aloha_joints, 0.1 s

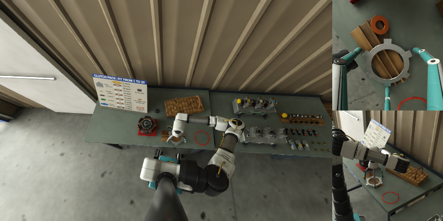R joints 69 31 -99 119 -116 82 -40, 302 -31 16, 0 -1 -100, 66 -75 1, 172, tips 0 -93 200, 80 46 200, -80 46 200. Torso joints 462. Base. Camera 38 6 1115, 42 9 -91, 20 -98 0
[1.209, 0.546, -1.731, 2.074, -2.021, 1.439, -0.704, 0.98, 0.000, -0.093, 0.200, 0.080, 0.046, 0.200, -0.080, 0.046, 0.200, 0.462, 0.000, 0.000, 0.000]

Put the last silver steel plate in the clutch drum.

[1.206, 0.545, -1.733, 2.072, -2.025, 1.437, -0.704, 0.98, 0.000, -0.092, 0.200, 0.079, 0.045, 0.200, -0.078, 0.045, 0.199, 0.462, 0.000, 0.000, 0.000]
